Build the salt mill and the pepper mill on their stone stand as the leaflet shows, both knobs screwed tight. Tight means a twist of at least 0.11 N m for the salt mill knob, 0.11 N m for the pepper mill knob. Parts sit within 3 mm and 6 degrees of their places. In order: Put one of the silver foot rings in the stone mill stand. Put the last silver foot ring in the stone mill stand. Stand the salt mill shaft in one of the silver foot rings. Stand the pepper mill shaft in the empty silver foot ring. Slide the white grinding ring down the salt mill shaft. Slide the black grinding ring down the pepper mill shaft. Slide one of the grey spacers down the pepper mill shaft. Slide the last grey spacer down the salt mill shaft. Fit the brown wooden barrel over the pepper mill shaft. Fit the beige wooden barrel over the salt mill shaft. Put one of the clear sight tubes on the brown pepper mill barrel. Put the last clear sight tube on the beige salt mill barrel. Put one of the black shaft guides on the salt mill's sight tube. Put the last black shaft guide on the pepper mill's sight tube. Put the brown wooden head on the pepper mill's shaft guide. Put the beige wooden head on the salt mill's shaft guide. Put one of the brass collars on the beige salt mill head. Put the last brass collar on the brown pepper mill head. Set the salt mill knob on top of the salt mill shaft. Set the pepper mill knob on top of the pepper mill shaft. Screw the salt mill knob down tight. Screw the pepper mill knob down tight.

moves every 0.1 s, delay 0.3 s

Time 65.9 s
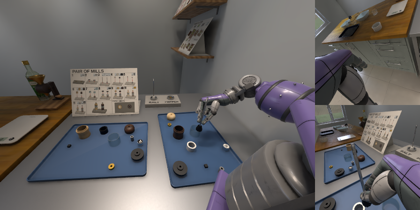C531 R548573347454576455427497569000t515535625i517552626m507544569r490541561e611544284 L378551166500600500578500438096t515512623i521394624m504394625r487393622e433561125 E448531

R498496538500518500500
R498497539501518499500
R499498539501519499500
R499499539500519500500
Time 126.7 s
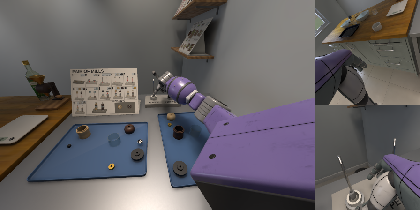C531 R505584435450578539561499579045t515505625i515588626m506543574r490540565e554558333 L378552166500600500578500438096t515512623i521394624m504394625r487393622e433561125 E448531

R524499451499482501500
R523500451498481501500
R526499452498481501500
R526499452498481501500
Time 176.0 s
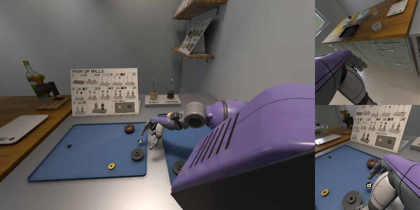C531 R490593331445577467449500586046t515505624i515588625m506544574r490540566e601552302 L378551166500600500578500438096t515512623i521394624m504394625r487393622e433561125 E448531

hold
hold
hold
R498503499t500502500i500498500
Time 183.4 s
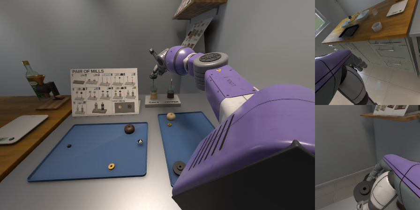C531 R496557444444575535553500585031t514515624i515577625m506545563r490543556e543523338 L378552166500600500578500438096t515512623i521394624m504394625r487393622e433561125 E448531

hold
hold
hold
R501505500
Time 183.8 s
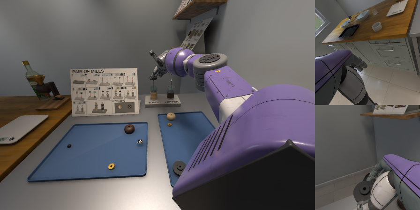C531 R496559444444575535553500585031t514515624i515577625m506545563r490543556e543524338 L378552166500600500578500438096t515512623i521394624m504394625r487393622e433561125 E448531

R501510500
R501519500
R500524501
R500525501
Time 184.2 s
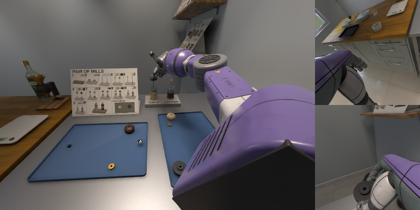C531 R497562444444575535553500585031t514515624i515577625m506545563r490543556e543525338 L378552166500600500578500438096t515512623i521394624m504394625r487393622e433561125 E448531

R500521500
R500516500
R501511500499500500500
R500508500
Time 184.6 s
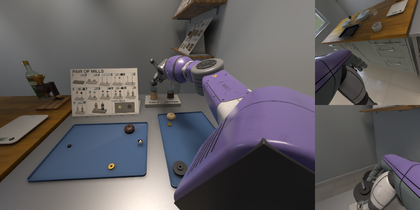C531 R497571444444575535553499585031t514515624i515577625m506545563r490543556e543528338 L378552166500600500578500438096t515512623i521394624m504394625r487393622e433561125 E448531

R500506500
hold
hold
R500500500
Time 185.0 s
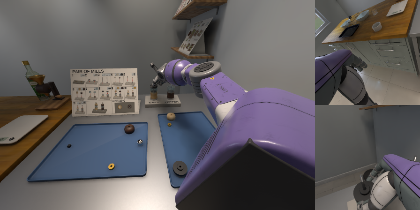C531 R497575444444575535553500585031t514515624i515577625m506545563r490543556e542530338 L378552166500600500578500438096t515512623i521394624m504394625r487393622e433561125 E448531

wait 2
Rt500507499i501493499
Rt500499500i500499500
Ri500501500
Rt500499500i500502500
Rt500499500i500502500
R501499500t500498500i500503500
R503496498t500492500i500508500m500499504r500499504
R506493496t501493500m500499506r500499505
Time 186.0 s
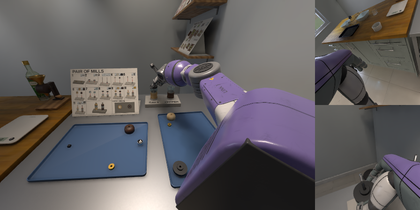C531 R497576444444575535553500585034t514513624i515579625m506545563r490543556e542531338 L378552166500600500578500438096t515512623i521394624m504394625r487393622e433561125 E448531

R509489494t501496500m500500506r500499505
R511486493m500500506r500499505
R513488491500499500500m500500505r500499505
R516493487m500499504r500499504
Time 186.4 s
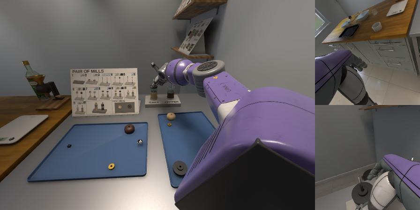C531 R499573443444575535553500585044t515506624i515587625m506544568r490542560e546528338 L378552166500600500578500438096t515512623i521394624m504394625r487393622e433561125 E448531

R520497477500497500500
R522499467500495500500m500500501
R521502459500491500500m500500501r500500501
R517505454499487500500
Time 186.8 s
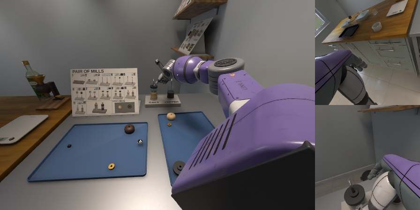C531 R506569436444575534551500586044t515506624i515587625m506543573r490541565e560527335 L378552166500600500578500438096t515512623i521394624m504394625r487393622e433561125 E448531

R513507454499484500500
R510508457500482500500
R509508459500481500500e530525474
R509507460499481500500
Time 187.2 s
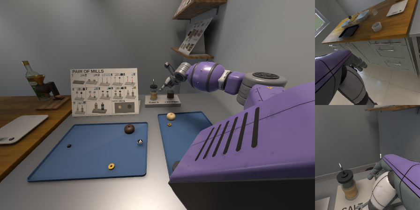C531 R513571418439576524536500593044t515506624i515587625m506543574r490540566e582538324 L378552166500600500578500438096t515512623i521394624m504394625r487393622e433561125 E448531

R509507461499481500500
R508507462499481500500
R508507462499480500500
R508507462500480500500
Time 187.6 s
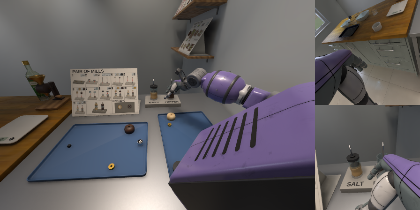C531 R517574400435576507511499599044t515506624i515587625m506543574r490541566e593548313 L378552166500600500578500438096t515512623i521394624m504394625r487393622e433561125 E448531

R508507462500481500500
R508508461499481500500
R508507462499481500500
R508507462499481500500
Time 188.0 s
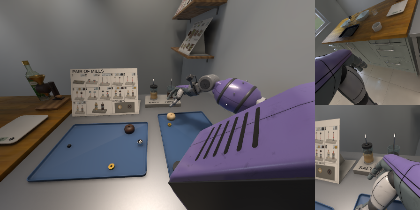C531 R520577382436576490483499599044t515506624i515587625m506543574r490541566e599555303 L378551166500600500578500438096t515512623i521394624m504394625r487393622e433561125 E448531

R508507462500481500500
R507506462500481500500e506507484
R507507462499481500500
R508507462499481500500
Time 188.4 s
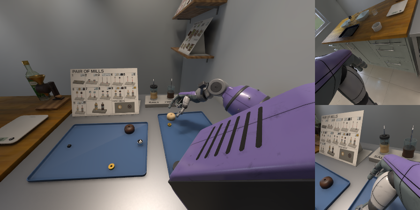C531 R524580365441576473457500591044t515506624i515587625m506543574r490541566e602562295 L378551166500600500578500438096t515512623i521394624m504394625r487393622e433561125 E448531

R508507461500481500500
R508508459500481500500
R508509456499483500500
R507511453499484500500
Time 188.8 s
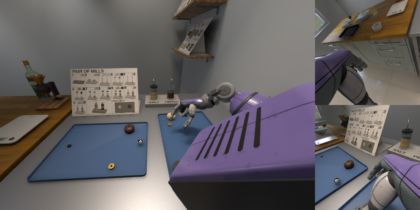C531 R527583350450576460437500578044t515506624i515587625m506543574r490541566e603564290 L378551166500600500578500438096t515512623i521394624m504394625r487393622e433561125 E448531

R504513458499488500500
R501516464499492500500e504503477
R498516472
R496515479500498500500
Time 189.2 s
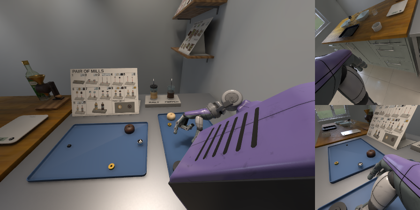C531 R530588329461577449420500560044t515506624i515587625m506543574r490541566e605569278 L378551166500600500578500438096t515512623i521394624m504394625r487393622e433561125 E448531

R496511488
R498507494500499500500
R499504498
hold
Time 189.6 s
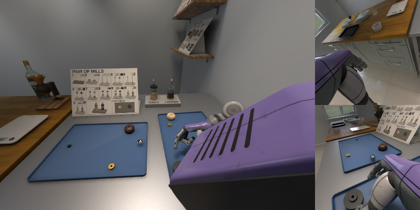C531 R529594319463577447418500557044t515506624i515587625m506543574r490541566e606570271 L378552166500600500578500438096t515512623i521394624m504394625r487393622e433561125 E448531

R500500500
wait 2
R498503498t500502500i500498500
R496507495t500505500i501496500m500500499r500500499
R493512491t500502500i500498500m499500500r500499500
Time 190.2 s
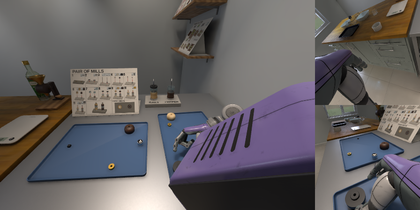C531 R529595318464576447417500556044t515506624i515587625m506543574r490541566e606571270 L378552166500600500578500438096t515512623i521394624m504394625r487393622e433561125 E448531

R492516488t500505500i500495500m500500499
R492516488t500499500i500501500m500500501
R493514490
R495510494r500501500
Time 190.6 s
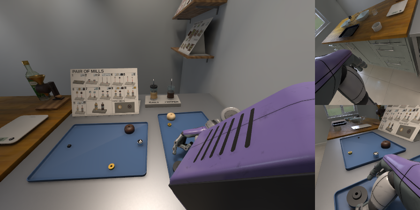C531 R527599316464576447417500556039t515509624i515584625m506543574r490540566e605572268 L378552166500600500578500438096t515512623i521394624m504394625r487393622e433561125 E448531

R498505496
R499502498
hold
hold
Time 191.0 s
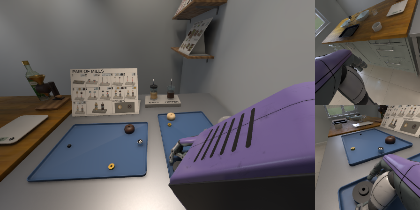C531 R524604312464576447417500556040t515509624i515585625m506543575r490540566e605574265 L378552166500600500578500438096t515512623i521394624m504394625r487393622e433561125 E448531

hold
Rt500506500i500495500
hold
Ri500495500
Rt500504500i500495500
hold
